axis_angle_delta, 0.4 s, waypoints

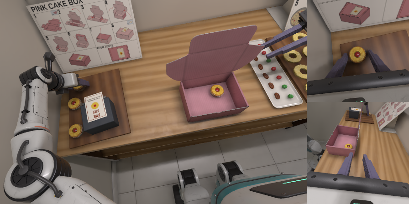R 536 -202 162, 1 82 -57, 100 -1 0, 35. L 630 581 34, 44 0 -90, 0 -100 0, 72. Base. Camera 209 248 627, 41 0 -91, -17 -98 -8

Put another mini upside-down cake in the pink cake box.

right position: 0.0 0.0 0.0; rotation: -0.50 -0.50 0.71 0.8
left position: 0.0 0.0 0.0; rotation: 0.00 0.57 -0.82 0.5; gripper: 4.9
base: 0.0 0.0 0.0
